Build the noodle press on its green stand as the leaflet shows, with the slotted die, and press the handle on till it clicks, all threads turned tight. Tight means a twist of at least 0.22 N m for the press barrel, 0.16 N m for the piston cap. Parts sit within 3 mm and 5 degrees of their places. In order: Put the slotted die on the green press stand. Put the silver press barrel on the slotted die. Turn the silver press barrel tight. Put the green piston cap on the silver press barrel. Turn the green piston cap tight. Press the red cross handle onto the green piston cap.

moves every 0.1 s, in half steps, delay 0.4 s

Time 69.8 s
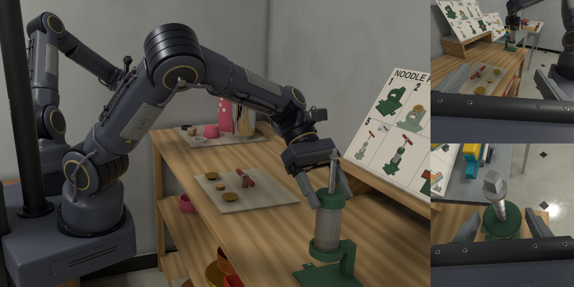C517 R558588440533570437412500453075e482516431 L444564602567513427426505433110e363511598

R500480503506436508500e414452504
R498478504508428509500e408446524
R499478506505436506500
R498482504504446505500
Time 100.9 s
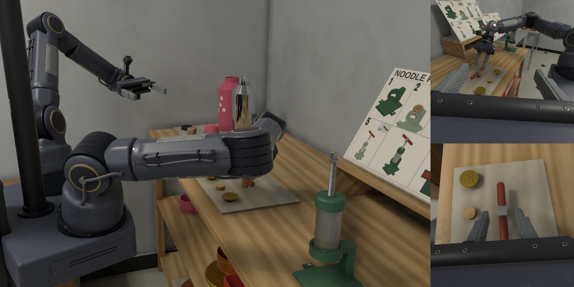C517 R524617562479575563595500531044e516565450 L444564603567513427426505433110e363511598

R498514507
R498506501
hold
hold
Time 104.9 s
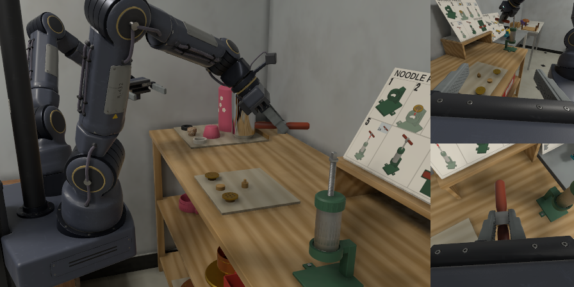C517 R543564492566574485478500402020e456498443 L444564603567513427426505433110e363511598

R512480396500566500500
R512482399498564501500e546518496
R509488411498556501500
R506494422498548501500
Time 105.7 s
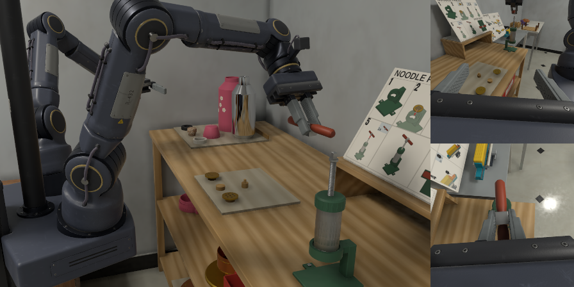C517 R549555450527574439408500460020e468502443 L444564602567513427426505433110e363511598

R499500498500500500500
hold
hold
R503500495
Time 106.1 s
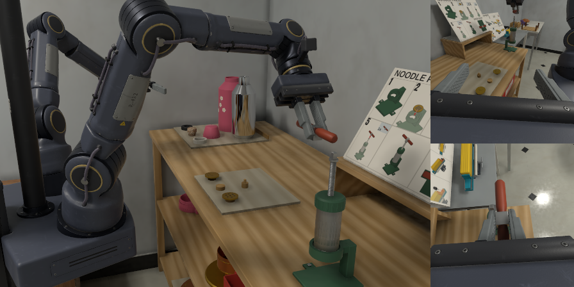C517 R549556446521574436405500469020e470503443 L444564602567513427426505433110e363511598

R509500490
R520504481
R526506475501500502500
R527508473
R522508479
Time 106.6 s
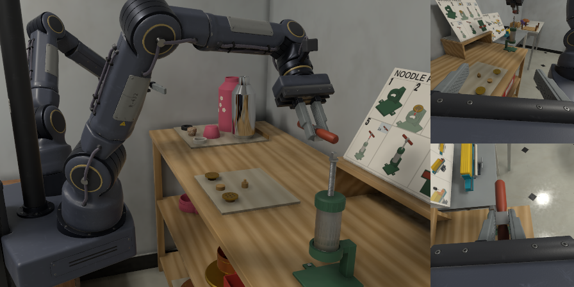C517 R551556445521574436405500469020e471504443 L444564603567513427426505433110e363511598

R513506487
R505506493
hold
hold
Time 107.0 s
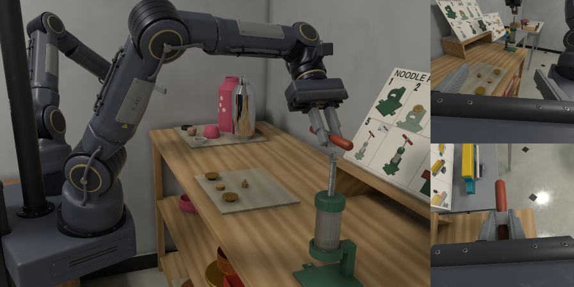C517 R556558440520575437405499469020e475506442 L444564602567513427426505433110e363511598

hold
R499498498
hold
R499502498500502500500
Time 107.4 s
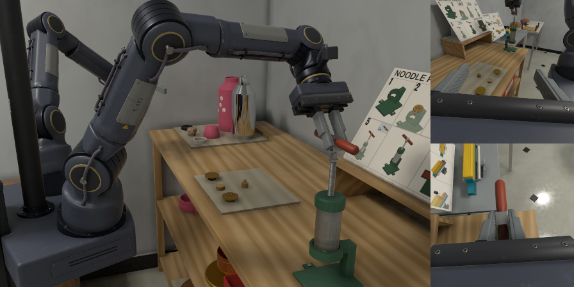C517 R557559440520575437405499469020e475506442 L444564602567513427426505433110e363511598

R497506500
R497508500
R497508497
R497510497502500499500
R497510500
R499510498
R499508498
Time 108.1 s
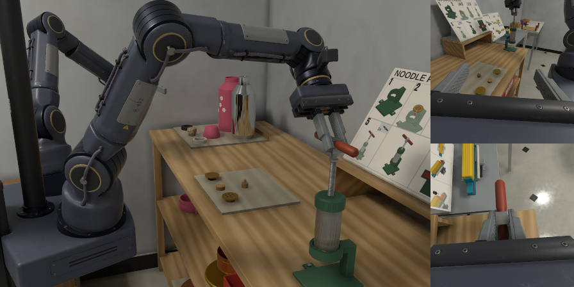C517 R557560440520575436405499470020e476507442 L444564602567513427426505433110e363511598

R497508500
R497510500
R497514500
R499518498
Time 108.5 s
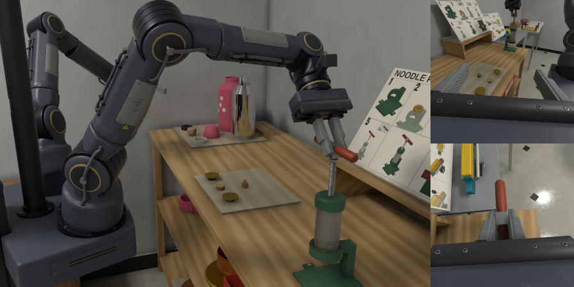C517 R557563439520575437405500470020e476507442 L444564603567513427426505433110e363511598

R499522498
R499526498
hold
R500500497500500500500
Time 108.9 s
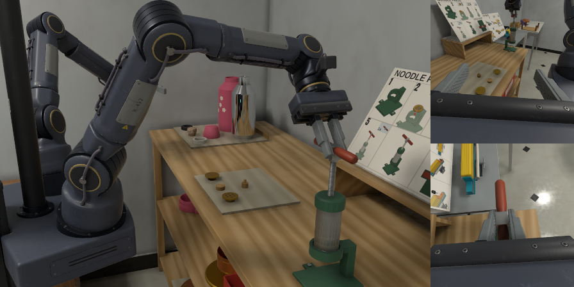C517 R557563439520574436405501470020e476507442 L444564603567513427426505433110e363511598

R499500498501500502500
hold
hold
hold
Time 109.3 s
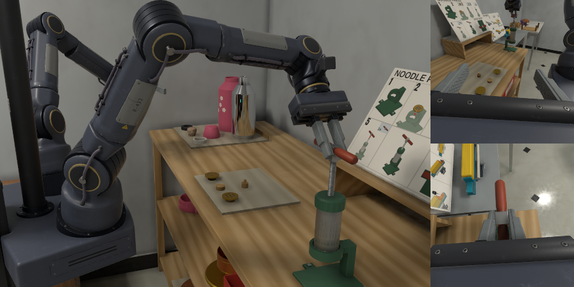C517 R557563440521574436405501470020e477507442 L444564603567513427426505433110e363511598

hold
R497496500503500503500
R497492500
hold
hold
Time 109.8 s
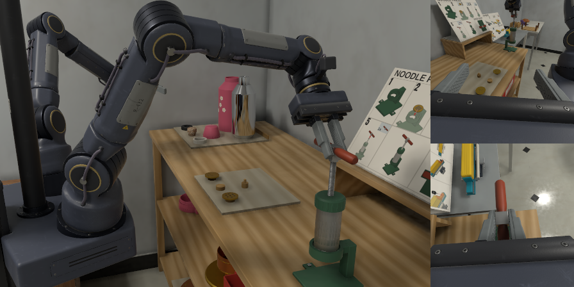C517 R557563440521574436405501470020e476507442 L444564603567513427426505433110e363511598

R497498500
hold
hold
hold
hold
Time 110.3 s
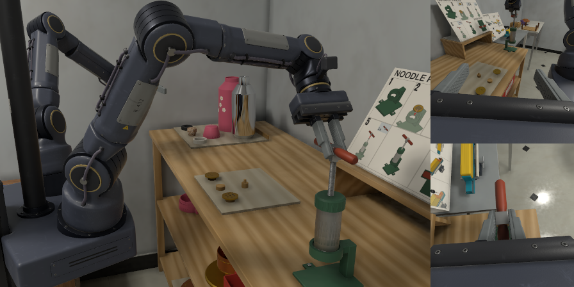C517 R557563440520575437405500470020e476507442 L444564602567513427426505433110e363511598

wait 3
R499498498500500500520
hold
hold
R497500500
R497498500500500500520
R497486503
R494472508
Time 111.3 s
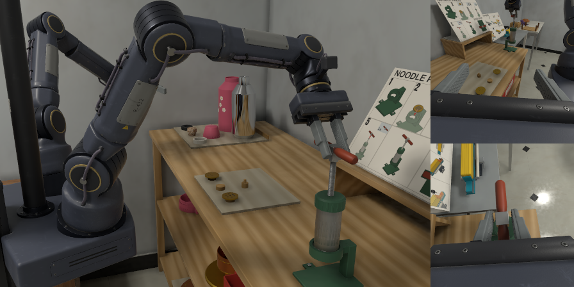C517 R558563439520575437405500470040e476507442 L444564602567513427426505433110e363511598

R484460518
R472452529502500499530
R455448543
R440450550
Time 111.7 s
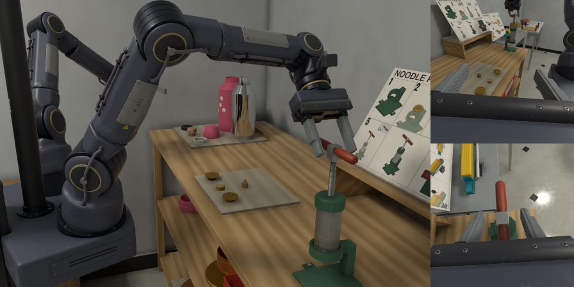C517 R557560440520575436405500470060e476506443 L444564602567513427426505433110e363511598

R430454553
R424456556
R427462553
R441470544
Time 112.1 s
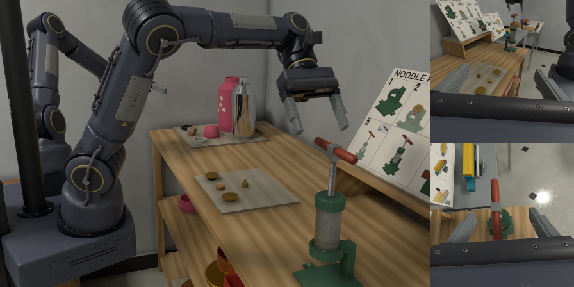C517 R546549451520575437405500470090e470503444 L444564603567513427426505433110e363511598

R456478531
R473486517
R488494507
R496498501
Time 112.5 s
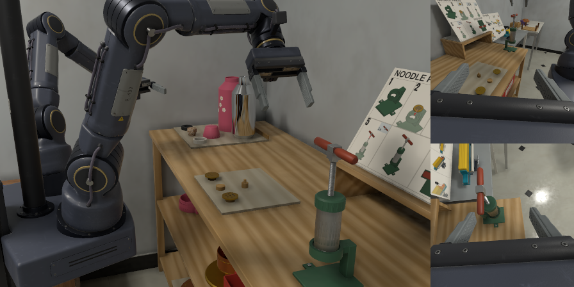C517 R534542461521575437405501470090e463500445 L444564603567513427426505433110e363511598

hold
hold
hold
hold
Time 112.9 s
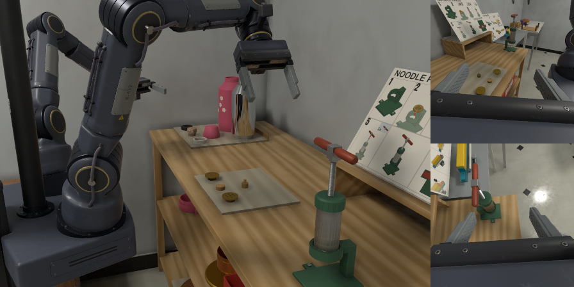C517 R530540463520575437405500470090e463499445 L444564603567513427426505433110e363511598

hold
hold
hold
hold
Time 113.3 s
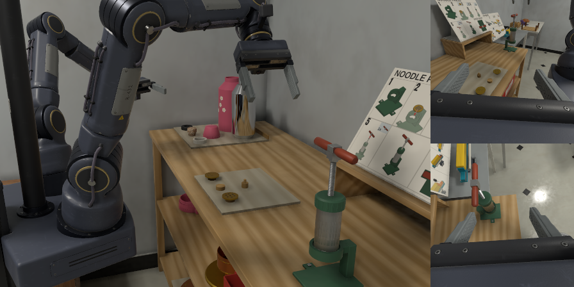C517 R530540463520575437405500470090e463499445 L444564603567513427426505433110e363511598

hold
hold
hold
hold
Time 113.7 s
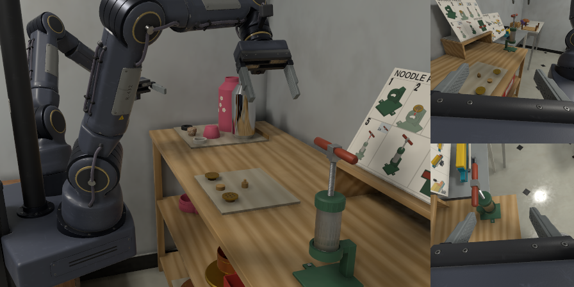C517 R530540463520575437405500470090e463499445 L444564603567513427426505433110e363511598

done
